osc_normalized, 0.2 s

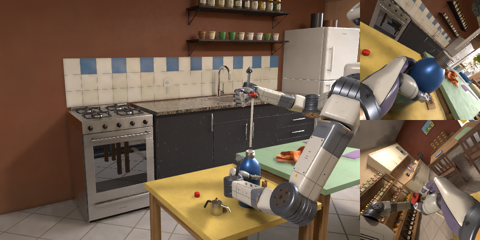R 483 31 474, -86 50 -8, 50 87 0, 7, tips 16 31 125, 16 61 126, 7 45 63, -10 43 56, -22 41 51. L 477 34 140, -26 -94 -21, -96 27 -1, 85, tips 15 2 124, 21 -99 125, 4 -98 125, -13 -97 122, -28 -94 107. Base. Camera -151 1212 641, 64 -74 -20, -76 -65 -1

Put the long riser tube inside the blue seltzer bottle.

[-0.007, 0.002, -0.086, 0.008, -0.001, 0.001, 1.00, 0.000, 0.000, 0.000, 0.000, 0.000, 0.000, 0.000, 0.000, 0.000, 0.000, 0.000, 0.000, 0.000, 0.000, 0.000, 0.000, 0.000, 0.000, 0.000, 0.000, 0.000, -0.46, 0.000, 0.000, 0.000, 0.000, 0.000, 0.000, 0.000, 0.000, 0.000, 0.000, 0.000, 0.000, 0.000, 0.000, 0.000, 0.000, 0.000, 0.000]
